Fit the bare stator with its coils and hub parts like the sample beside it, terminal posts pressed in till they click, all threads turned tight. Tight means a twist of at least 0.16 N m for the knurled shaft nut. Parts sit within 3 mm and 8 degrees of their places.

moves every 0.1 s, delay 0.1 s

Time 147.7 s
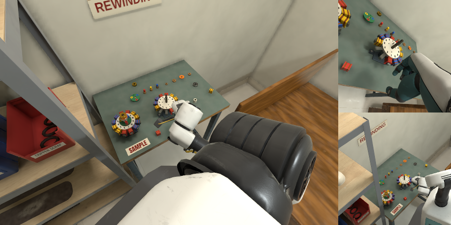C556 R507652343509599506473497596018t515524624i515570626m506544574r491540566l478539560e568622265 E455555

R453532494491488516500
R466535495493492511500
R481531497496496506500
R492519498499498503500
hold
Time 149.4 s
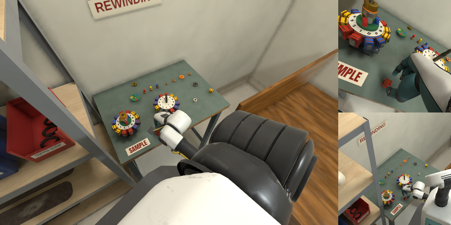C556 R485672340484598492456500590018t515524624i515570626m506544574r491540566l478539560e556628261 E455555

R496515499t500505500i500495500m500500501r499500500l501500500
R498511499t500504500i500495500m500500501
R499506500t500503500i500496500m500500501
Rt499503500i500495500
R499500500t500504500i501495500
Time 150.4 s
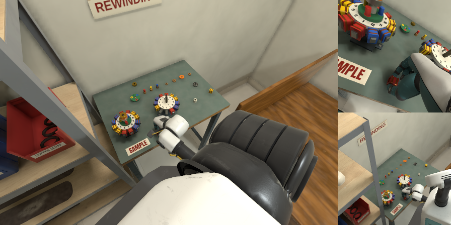C556 R484677339484598492456500590007t515530624i516561625m506544572r490540564l479539557e553629259 E455555

R505453507500483500500m500500497
R506456509500477500500m500500497r500500497l500500498
R507470509500475500500m500500497r500500497l500500498
R507479509500474500500
R507484509500472500500m500500497r500501497l500501498
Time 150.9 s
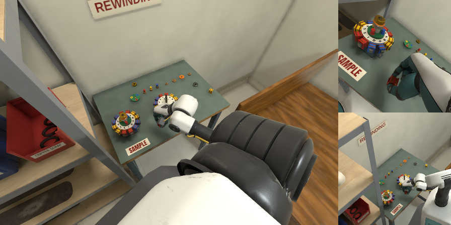C556 R488659343488599487425500567007t515530624i515561625m506544567r490540559l479540554e577613286 E455555

R507489510499470500500
R508495511499471500500m500500497r500501498l500501498
R507499512500472500500
R507504511500474500500
R506508509500476500500m500501498r500501499l500501499
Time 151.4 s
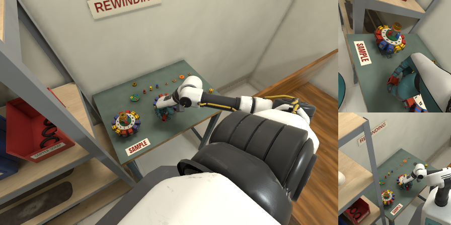C556 R493657349497599483402501521007t515530624i515561625m507544564r490541557l478541551e582593308 E455555

R505513507500480501500
R503515505500486501500
R501509502500493500500r500502499
hold
hold
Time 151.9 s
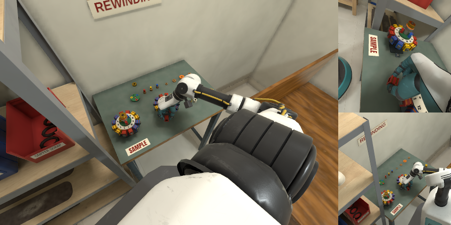C556 R495663351500598482400500499008t515530624i515561625m507545562r490543556l478542551e576600308 E455555

hold
hold
R498499503501503497500
R498499506501505494500
R498498508501504495500
R498499508t502512496i502489496
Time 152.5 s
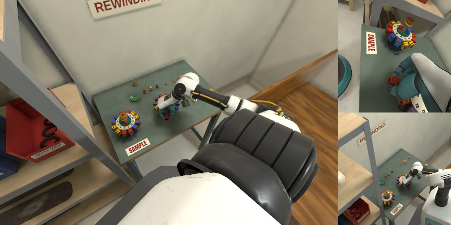C556 R495663353505598483400506504008t515530624i515561625m507545562r490543556l478542551e574603308 E455555

R499499509t501504499i501496499
R499499508t500499500i500501500
R499498505t500496500i500503500
R499499502t500495500i500505500
R500499499t500495500i500507500m500499505r500498504l501498503
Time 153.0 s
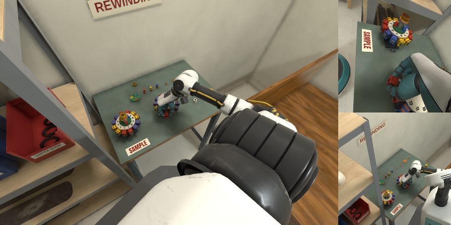C556 R495663357505598483400506504013t515527624i516564625m507545562r490543556l478542551e571605309 E455555

R500499497t500497500m500499506l500499503
R500498493500498502500t500499500i500502500m500501507r500498507l501498506
R500499489499497503500t500505500i500496500m500500508r500499508l501498507
R500499489499497503500
R500499490500497503500
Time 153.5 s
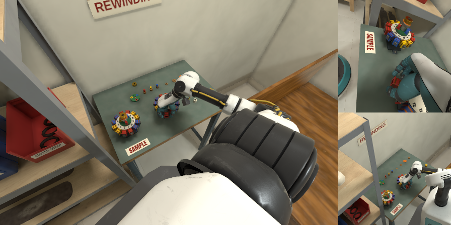C556 R495663354503598483400503502015t515526624i516567625m507544572r490540564l479539558e573603309 E455555

R499499493500498503500t500503500i500496500
Rt500503500i500496500
Ri500496500
R500498501t499500500i500499500
R499498502t500506498i501494498m500500499r500500499l500501499
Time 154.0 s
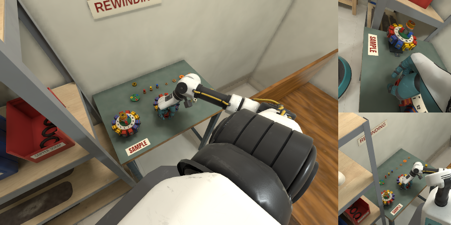C556 R495663352500598483400500499007t515531624i516561625m507544574r490541566l479539560e576601309 E455555

R499499504t500502499i500497499m499500500
R499499506t501507498i501492498m500500498r500500498l500501498
R499499508t501511497i502489496m500500497r500500497l500500497
R499499510t501512496i502488495
R499499510t500510497m500500497r500500497l501500498
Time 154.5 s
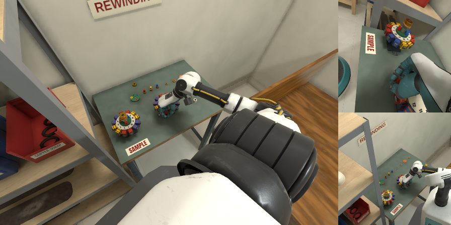C556 R495663355500599483400500499000t516540622i517552622m506544571r490541564l479540557e574602309 E455555

R498498507t500504499i500496499m500500497r500500497l501501498
Rt497495502i498507503m500500504r500500503l500500503
Rt498502500i500501501m500500502r500500502l500500502
Rt498497501i499506502m500500498r499501499l500500499
Rt498498501i499506502m500500497r499501498l500500498
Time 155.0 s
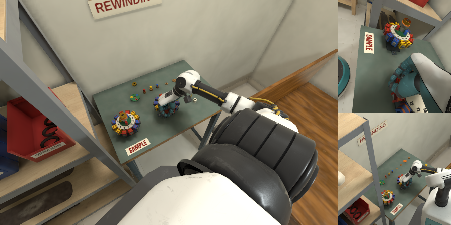C556 R495663357500598482400500499000t517537623i518552623m506544571r490541563l479540557e572603311 E455555

R499499502m500500499r500500499l500500499
R499499497l500500501
R499499492t499500500m500500502r500500501
R499498490t499499500i499502500m500500502r500500502l500500502
R499498492m500500502
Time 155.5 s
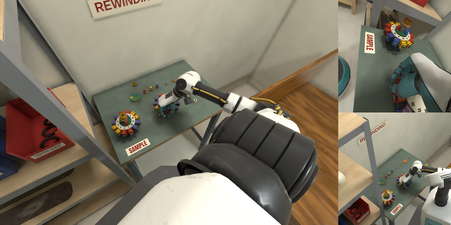C556 R495663355500598483400500499001t515535624i516558625m507544571r490541563l478540557e574602309 E455555

R499499494t500498501i500503501m500500502r500499503l500500502
R499499499t500499500m500500502r500500502
R499499503t500499500i500501500r500500502
R499499505m500500501r500500501
R499499506l501499501
